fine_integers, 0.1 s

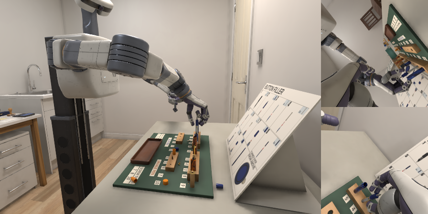R 545 -8 893, 0 0 -100, 93 36 0, 22, tips 15 28 124, 24 65 126, 6 66 125, -10 40 66, -22 39 60. L 476 111 974, 76 -65 0, 65 76 0, 96, tips 15 12 123, 23 -106 124, 6 -106 125, -10 -40 66, -21 -39 60. Base. Camera 570 -825 1121, -22 96 -18, 97 22 -3
54506,-755,89318,17813,25854,0,2219,1518,2819,12428,2374,6512,12574,584,6565,12523,-972,4020,6596,-2153,3876,5955,47636,11095,97432,5498,14989,-5519,9600,1514,1228,12300,2318,-10559,12427,596,-10618,12530,-984,-4013,6602,-2132,-3856,5968,0,0,0

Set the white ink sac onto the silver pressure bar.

54507,-754,89918,14892,27640,3,2250,1522,2810,12430,2376,6505,12575,581,6622,12524,-978,4101,6535,-2077,3943,5960,47616,11046,97424,5499,14991,-5515,9600,1513,1200,12309,2324,-10561,12426,602,-10619,12530,-995,-4078,6649,-2105,-3872,5970,-1,-19,1
